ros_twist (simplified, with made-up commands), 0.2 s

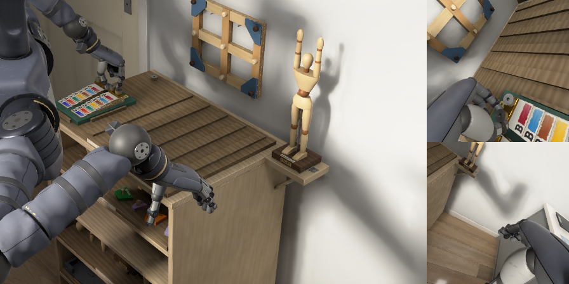R 341 -360 257, 0 0 -100, 94 34 0, 96, tips 15 -12 123, 21 106 124, 4 106 125, -13 107 122, -28 104 102. L 308 544 75, 0 0 -100, -100 8 0, 7, tips 15 -31 125, 16 -61 125, 6 -44 67, -10 -40 59, -21 -40 54. Base. Camera 126 -1454 1109, 21 82 -53, 97 -23 4

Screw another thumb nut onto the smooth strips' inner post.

right_twist: {linear: {x: 0.000, y: 0.000, z: 0.000}, angular: {x: 0.00, y: 0.00, z: 0.00}}
right_gripper: {position: 0.096}
right_thumb: {thumb_x: 0.000, thumb_y: 0.000, thumb_z: 0.000}
right_index: {index_x: 0.000, index_y: 0.000, index_z: 0.000}
right_middle: {middle_x: 0.000, middle_y: 0.000, middle_z: 0.000}
right_ring: {ring_x: 0.000, ring_y: 0.000, ring_z: 0.000}
right_little: {little_x: 0.000, little_y: 0.000, little_z: 0.000}
left_twist: {linear: {x: -0.002, y: 0.002, z: -0.002}, angular: {x: 0.00, y: -0.01, z: -0.90}}
left_gripper: {position: 0.000}
left_thumb: {thumb_x: 0.000, thumb_y: 0.000, thumb_z: 0.000}
left_index: {index_x: 0.000, index_y: 0.000, index_z: 0.000}
left_middle: {middle_x: 0.000, middle_y: 0.000, middle_z: -0.005}
left_ring: {ring_x: 0.000, ring_y: 0.000, ring_z: 0.000}
left_little: {little_x: -0.002, little_y: -0.005, little_z: -0.007}
cmd_vel: {linear: {x: 0.000, y: 0.000}, angular: {z: 0.00}}
